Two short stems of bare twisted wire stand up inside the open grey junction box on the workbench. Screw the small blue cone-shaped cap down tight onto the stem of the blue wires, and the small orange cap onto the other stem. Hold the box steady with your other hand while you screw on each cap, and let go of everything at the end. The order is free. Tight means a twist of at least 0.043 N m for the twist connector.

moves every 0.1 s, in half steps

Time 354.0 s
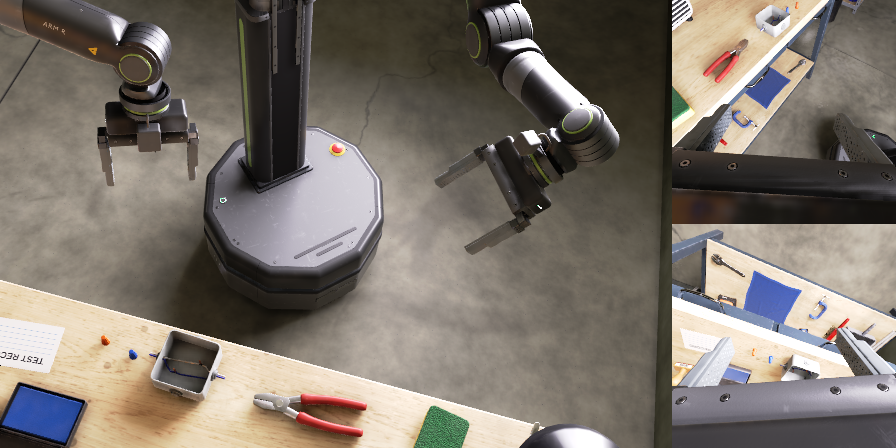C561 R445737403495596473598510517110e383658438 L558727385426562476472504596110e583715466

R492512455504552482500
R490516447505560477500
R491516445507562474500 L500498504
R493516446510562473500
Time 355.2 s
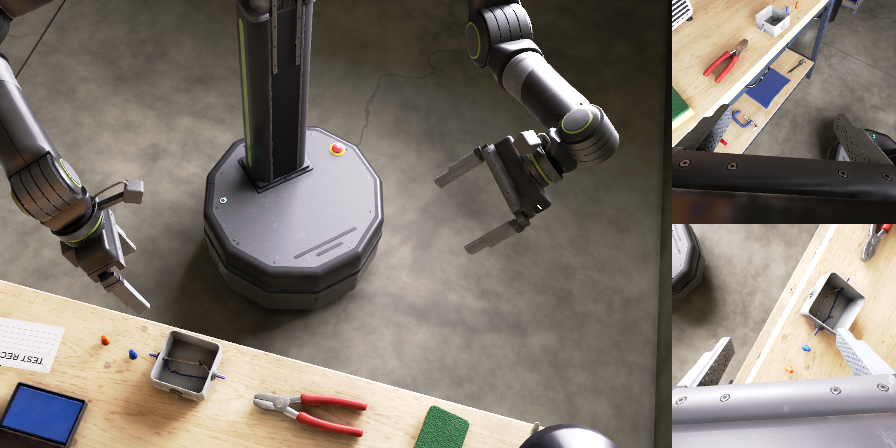C561 R443749365541590487527474407110e386686438 L558727385426562476472504596110e583716467

R498512447521550459500
R500510451521548459500
R503510457522548460500
R507518458520540463500
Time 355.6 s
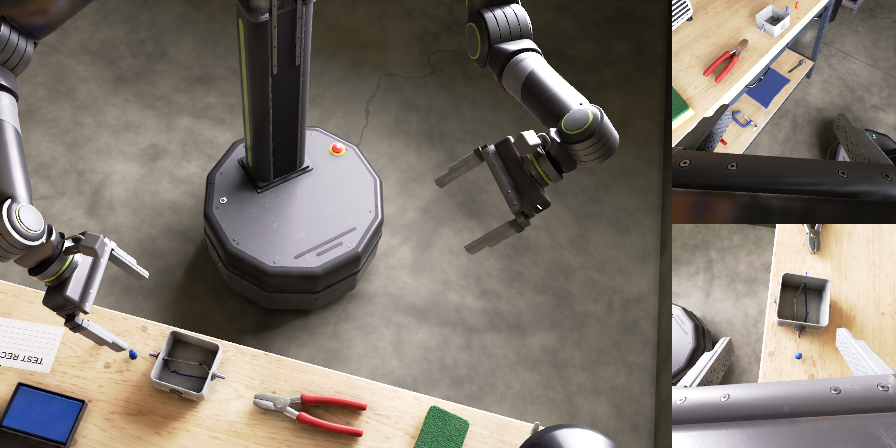C561 R443752354561577483486490402110e392697435 L558727385426562476472504596110e583716467

R512530454516532470500
R518534464512520481500
R520530482506510490500
R515520498502506497500
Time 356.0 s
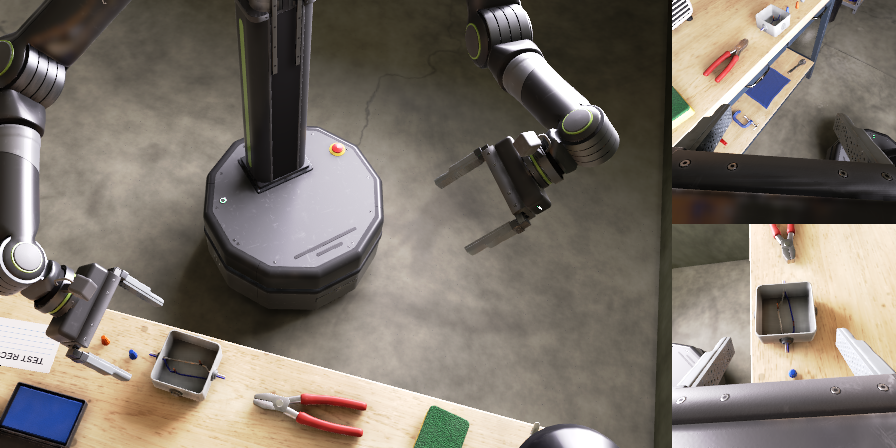C561 R447759347569570480472501404110e401707430 L559727385426562476472504596110e583716467

hold
hold
hold
hold
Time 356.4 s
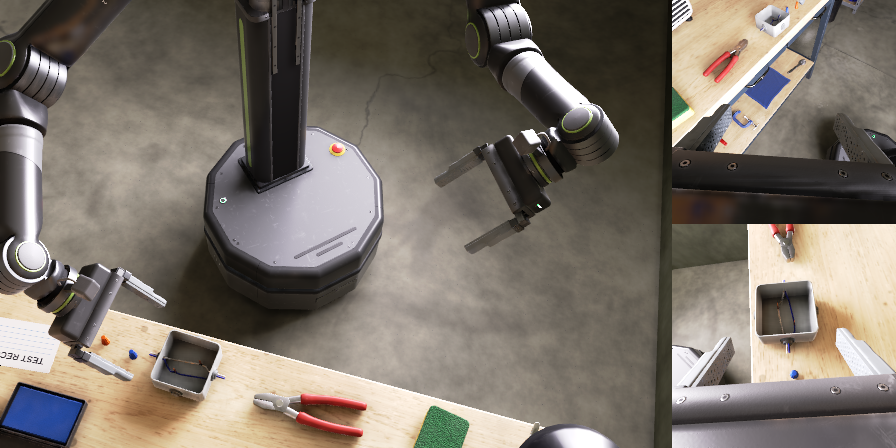C561 R447760347569570480471501404110e401708431 L558727385426562476472504596110e583716467

R502498501
hold
R506504501
R509512501
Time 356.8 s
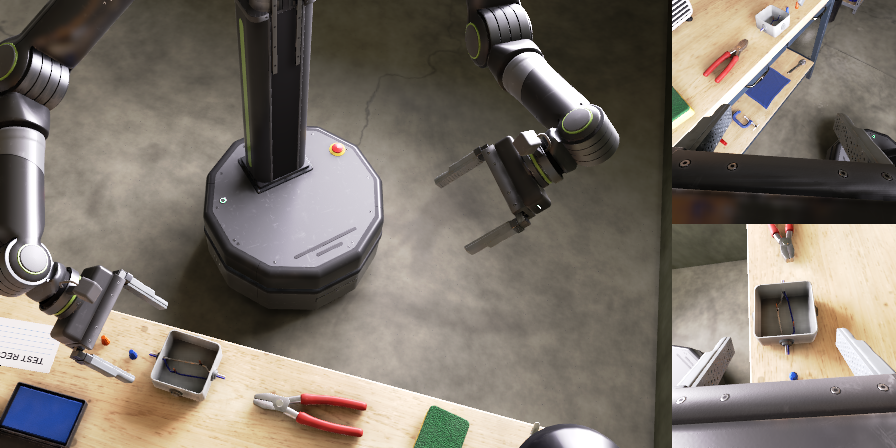C561 R448761347569570480471501404110e402708430 L558727385426562476472504596110e583716467

R515522498498500499500
R522528495
R525532494
R522532495
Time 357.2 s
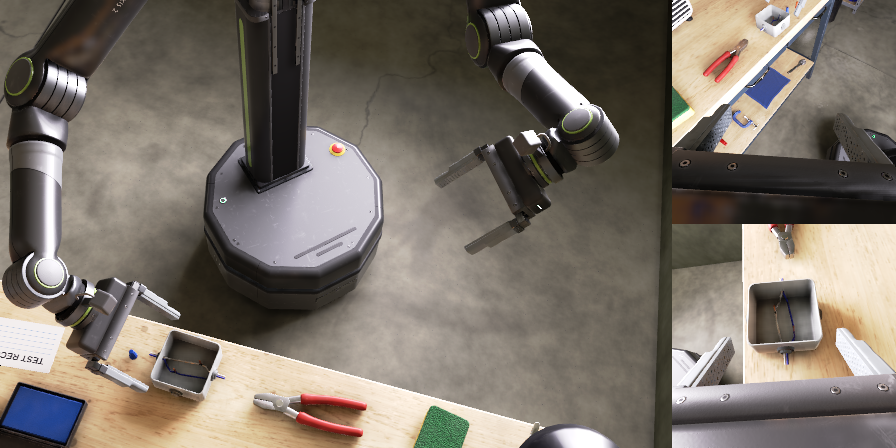C561 R452768345569569479471500404110e407713429 L558727385426562476472504596110e583716467

R522530495
R519526495
R515518498
R509510501
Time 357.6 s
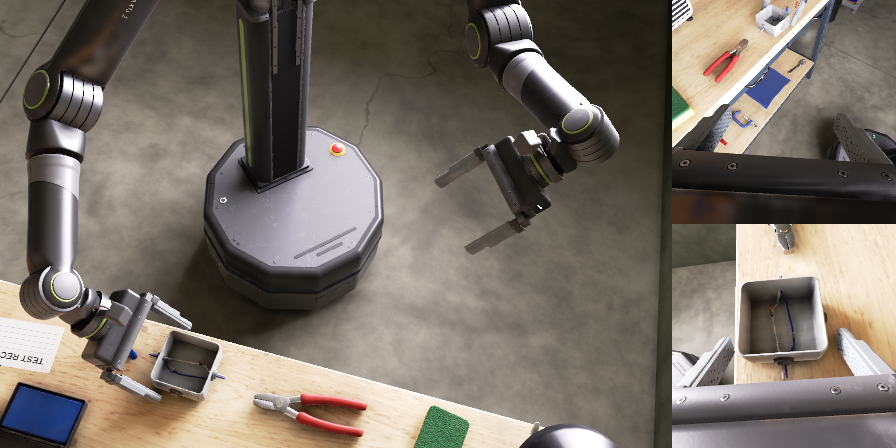C561 R456773343569569480471500404110e413717427 L559727385426562476472504596110e583716467

hold
hold
hold
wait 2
R501494506
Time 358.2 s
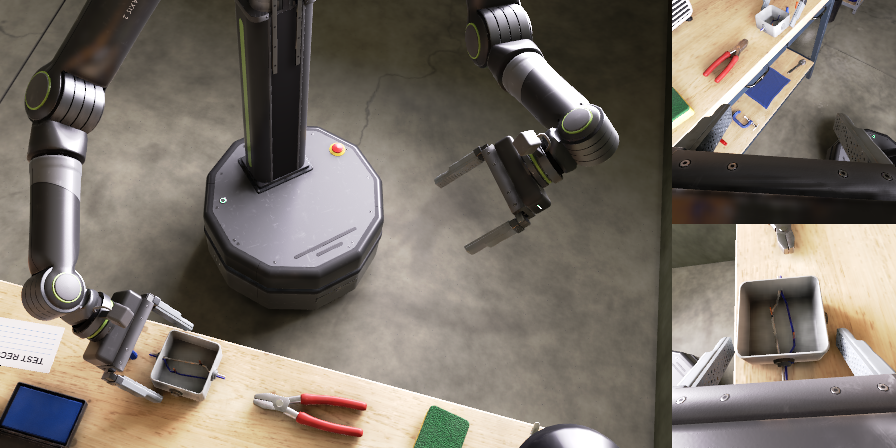C561 R456774343569569479471500404110e414717426 L558727385426562476472504596110e583716467

hold
R500496504
hold
hold
R502498504498500499460
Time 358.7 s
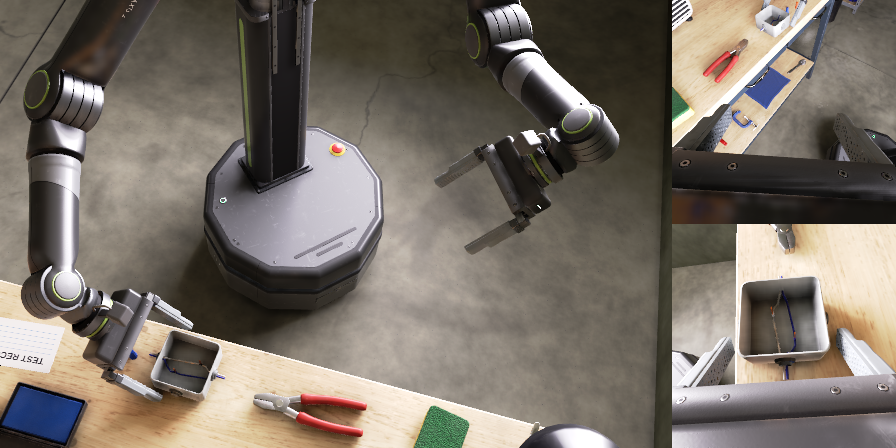C561 R456773344569569479471500404110e413717427 L558727385426562476472504596110e583716467

R502496504498500499460
R500496504500500500460
R500496504500500500460
R501498503500500500460
